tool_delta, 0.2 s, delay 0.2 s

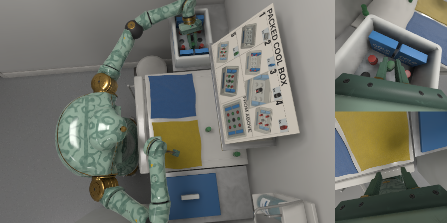R -48 1126 46, 0 100 0, 5 0 -100, 50. L 138 1177 620, 21 74 -64, -95 0 -31, 19. Base. Camera 1277, 0 98 21, 100 0 0

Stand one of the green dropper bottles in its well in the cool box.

R500500500500500500500 L495500505500500500481 B500500500
